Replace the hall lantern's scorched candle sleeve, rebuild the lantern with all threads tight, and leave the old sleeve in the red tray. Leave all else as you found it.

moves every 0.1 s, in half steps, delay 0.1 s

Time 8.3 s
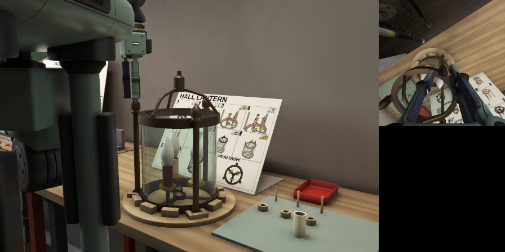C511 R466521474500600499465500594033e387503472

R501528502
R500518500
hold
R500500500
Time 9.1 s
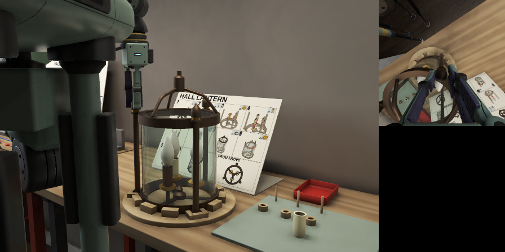C511 R467527475500600500466500594025e386506474

hold
hold
R501500502500500500495
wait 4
R499500502502454499500e486468465
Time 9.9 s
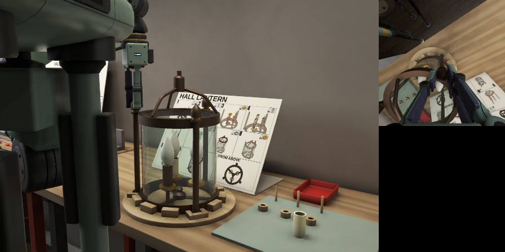C511 R467527475500600500466500594023e386506474

R501500502502406499500
R499500502500384500500e484450444
R499500502500380500500e494474471
R498500501500382500500e497492490
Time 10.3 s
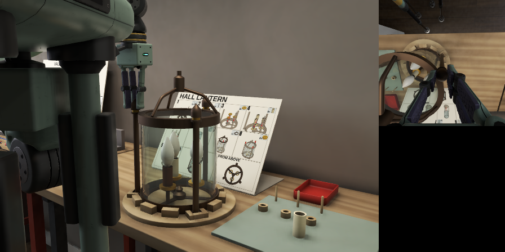C511 R467527475500600500418500557023e383498465

R500500500500382500500e499498496
R500500500500382500500e499498498
R500500500500384500500e499498498
R500500500500384500500e501504504
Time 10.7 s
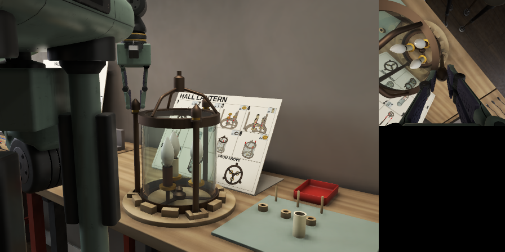C511 R467527475500600500403500477023e383497464

R500500500500382500500e502508508
R500500500500384500500e502504506
R500500500500382500500e500500500
R500500500500384500500e499498498
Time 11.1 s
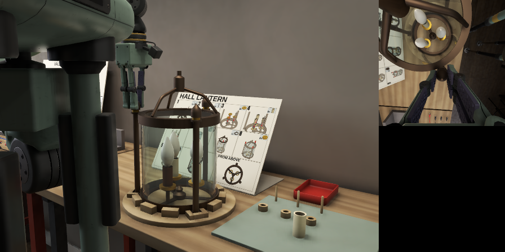C511 R467527475500600500453500412023e383498465

R500500500500384500500e499498498
R500500500500384500500e499498498
R500500500500384500500e499498498
R502500501500382500500e499498498
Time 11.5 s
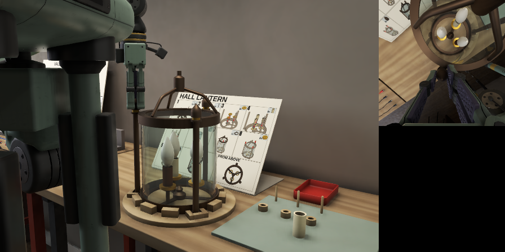C511 R467527475500600500533500405023e383497464

R502500501500380500500e499498498
R501500502500384500500e499498496
R501500502502382499500e500506506
R501500502502382499500e501508510
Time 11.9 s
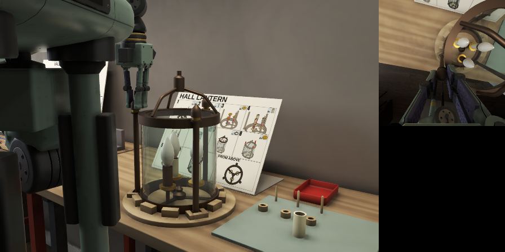C511 R467527475500600500592500462023e383497464

R501500502500382500500e502504506
R501500502500382500500e500500500
R501500502500382500500e499498498
R501500502502382499500e499498496
